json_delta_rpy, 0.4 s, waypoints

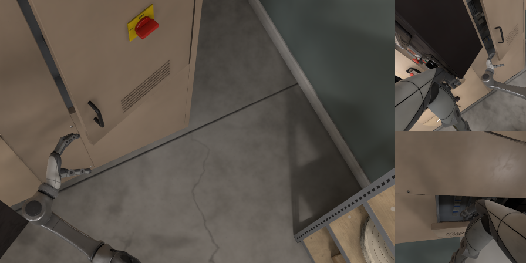R 669 -347 881, 11 -92 -37, 89 -7 45, 104, tips 9 -10 133, 25 112 135, 6 113 135, -11 113 131. L 337 -30 1219, 0 0 -100, -100 0 0, 104, tips 9 10 133, 25 -112 135, 6 -113 135, -11 -113 131. Camera 72 -379 2569, 28 -20 -94, -45 -89 5

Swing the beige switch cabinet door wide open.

{"right": {"position": {"x": 36.4, "y": -22.6, "z": 1.2}, "rotation": {"roll": -0.1, "pitch": 0.1, "yaw": 0.7}, "thumb": {"thumb_x": 0.0, "thumb_y": 0.1, "thumb_z": 0.0}, "index": {"index_x": 0.0, "index_y": -0.1, "index_z": 0.0}, "middle": {"middle_x": 0.0, "middle_y": -0.1, "middle_z": 0.0}, "ring": {"ring_x": 0.0, "ring_y": -0.1, "ring_z": 0.0}}, "left": {"position": {"x": 0.2, "y": 0.1, "z": -0.1}}}
